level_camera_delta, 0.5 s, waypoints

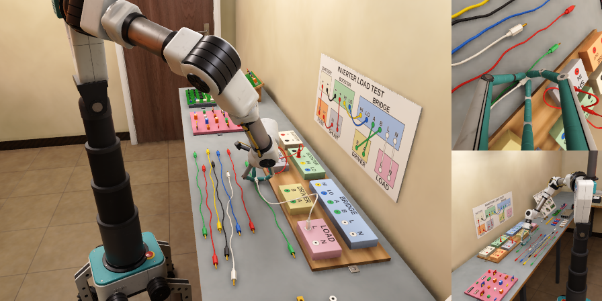R 97 691 1072, -5 86 51, 83 -25 50, 7, tips 0 -9 197, 9 1 196, -8 9 198. Base. Camera 703, -1 47 88, 100 2 0

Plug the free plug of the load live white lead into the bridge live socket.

R500476500500501500506t500516494i478491491m522483489 B500500500
